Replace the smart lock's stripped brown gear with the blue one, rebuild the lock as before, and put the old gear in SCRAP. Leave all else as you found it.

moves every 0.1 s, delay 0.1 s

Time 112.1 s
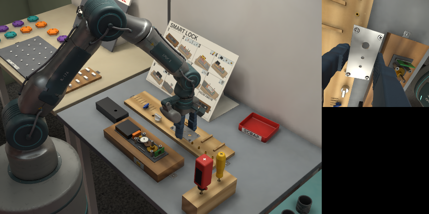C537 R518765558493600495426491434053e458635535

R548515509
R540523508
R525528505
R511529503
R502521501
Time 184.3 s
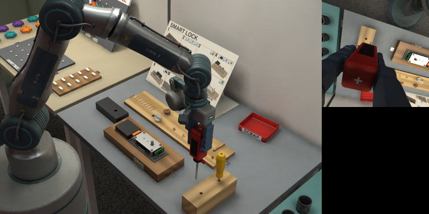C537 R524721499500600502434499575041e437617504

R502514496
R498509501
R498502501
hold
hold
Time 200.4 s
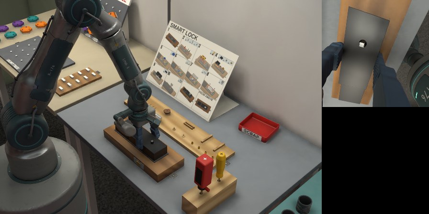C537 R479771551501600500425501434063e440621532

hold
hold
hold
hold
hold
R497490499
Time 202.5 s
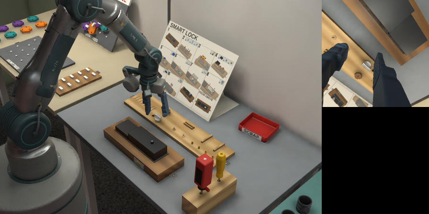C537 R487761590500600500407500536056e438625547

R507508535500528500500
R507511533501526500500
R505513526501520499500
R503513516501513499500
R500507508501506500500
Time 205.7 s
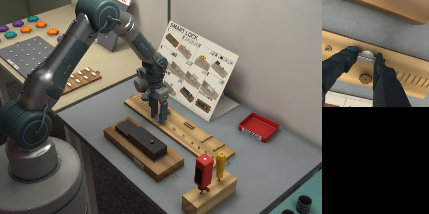C537 R491780607500600500434500575037e448643563

hold
hold
R498498499
hold
R499498500
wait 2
R499491499
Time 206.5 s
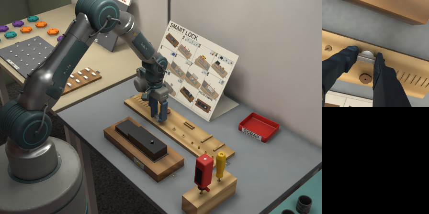C537 R491780607500600500434500575037e448643563

R499481499
R498467496
R498458491
R497458478
R496466465
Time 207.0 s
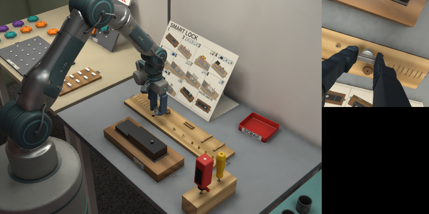C537 R491768606500600501434500575037e443635558

R495478454
R495489449
R495495447
R494496446
R494495446
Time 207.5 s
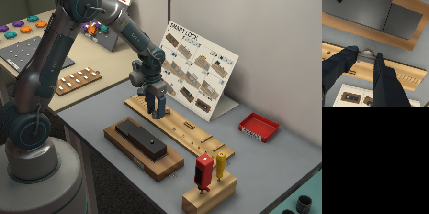C537 R489758582500600501434499575037e438623542

R493496447
R494498453
R495501462
R497506476
R498509489
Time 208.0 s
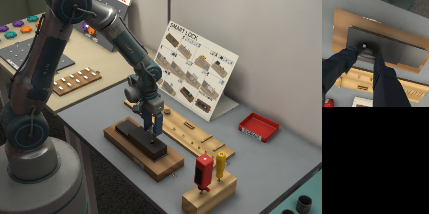C537 R486757557500600501434499575037e434618529

R499507497
R499502499500501500500
hold
hold
R499501501
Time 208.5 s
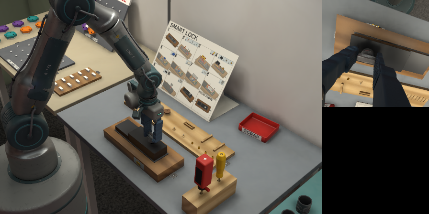C537 R486760554500600500434499575037e436619529

R499503501500499500500
R499504501
R499504500
hold
hold
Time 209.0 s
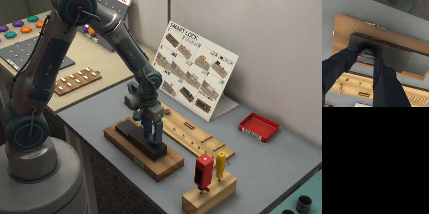C537 R486762554499600500434499575037e438620530

hold
R498501500
R499503500
R499505499
R498505500
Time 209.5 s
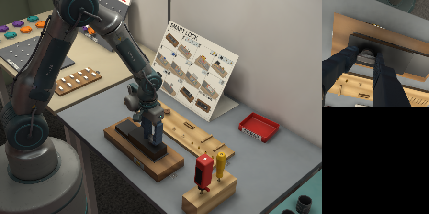C537 R486764554499600500434500575037e439620530

R498506500
R498508500
hold
hold
R498502500
R498497500
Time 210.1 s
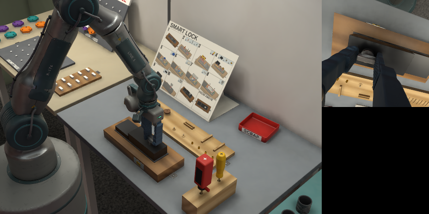C537 R486764554500600500434500575037e439620531

hold
R498496500
hold
hold
R498498500500500500500
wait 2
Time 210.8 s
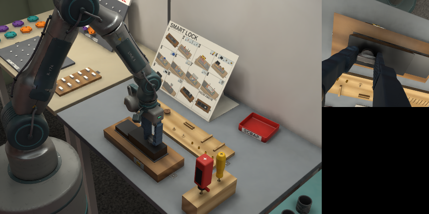C537 R486764554500600500434500575037e439620531

hold
R499499500
hold
hold
hold
R499499500500500500510
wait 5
R497490501
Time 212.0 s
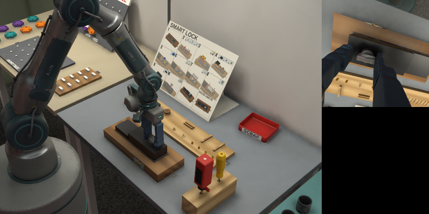C537 R486764554500600500434500575047e439620531

R497481502
R497473504
R500472509501500500495
R504481522501500501500
R507495535501500502500
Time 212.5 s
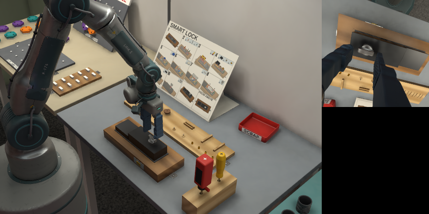C537 R486754556500600500434500575047e432616528

R510506545502500502500
R511511549502500502500
R511512550503500501500
R511513551503500501500
R511513551503500501500
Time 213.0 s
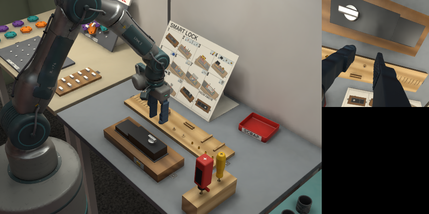C537 R492757579497600503434496575042e439624540

R511513551503500502500
R512513550503500502500
R512514550503500501500
R511517548503500501500
R509519543503500501500
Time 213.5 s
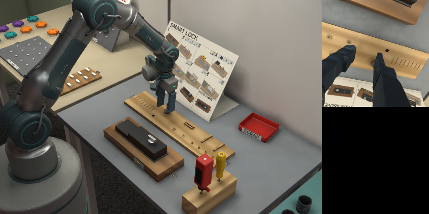C537 R498764606493600506434491575042e448637555

R506518530
R504514517
R501507506
hold
hold
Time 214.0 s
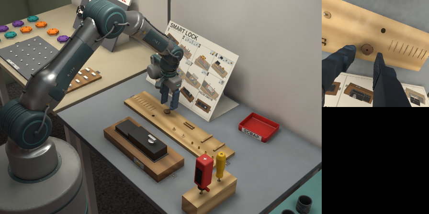C537 R502773620492599508434489574042e453648564

R500499500501500500500
R500499500
hold
R499499499
R499504499
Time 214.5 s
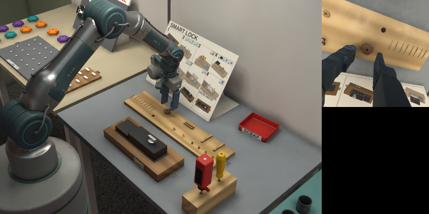C537 R502773621492599509434488574042e453648564

R500510499
R500516499
R500518499
R500514499
R501507498
